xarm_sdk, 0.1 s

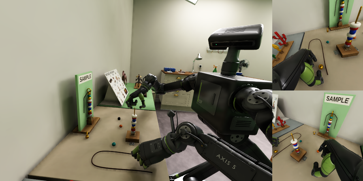R 449 -90 110, -5 50 -86, 99 10 0, 25, tips 16 19 107, 16 75 108, 6 44 74, -10 40 66, -22 39 60. L 416 174 18, 5 -42 -91, -99 -12 0, 20, tips 16 -23 106, 17 -72 108, 6 -43 74, -10 -40 66, -21 -39 59. Base. Camera 494 584 408, -5 -96 -26, -100 4 6
right.set_servo_cartesian([449.2, -90.1, 110.4, 179.7, -30.4, 96.0])
right.set_gripper_position(220)
right.move_thumb(15.9, 19.2, 106.6)
right.move_index(16.3, 74.6, 107.6)
right.move_middle(6.0, 43.5, 74.1)
right.move_ring(-10.1, 40.5, 65.9)
right.move_little(-21.8, 39.2, 59.7)
left.set_servo_cartesian([415.9, 174.5, 18.4, -179.9, -25.0, -83.3])
left.set_gripper_position(178)
left.move_thumb(16.3, -22.5, 106.3)
left.move_index(16.7, -71.9, 107.6)
left.move_middle(6.1, -43.2, 73.8)
left.move_ring(-9.8, -40.0, 66.5)
left.move_little(-21.3, -39.0, 59.2)
base.move(0.0, 0.0, 0.0)

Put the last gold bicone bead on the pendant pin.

right.set_servo_cartesian([449.3, -90.1, 110.3, 179.7, -30.5, 96.0])
right.set_gripper_position(222)
right.move_thumb(15.8, 19.3, 106.6)
right.move_index(16.4, 75.4, 107.7)
right.move_middle(6.2, 43.8, 73.8)
right.move_ring(-10.1, 40.5, 66.1)
right.move_little(-21.5, 39.3, 59.7)
left.set_servo_cartesian([415.7, 172.4, 13.9, -180.0, -25.1, -83.3])
left.set_gripper_position(165)
left.move_thumb(16.8, -25.0, 106.3)
left.move_index(17.2, -69.4, 107.6)
left.move_middle(6.1, -43.6, 74.3)
left.move_ring(-9.8, -40.1, 66.6)
left.move_little(-21.0, -39.1, 59.2)
base.move(0.0, 0.1, 0.0)
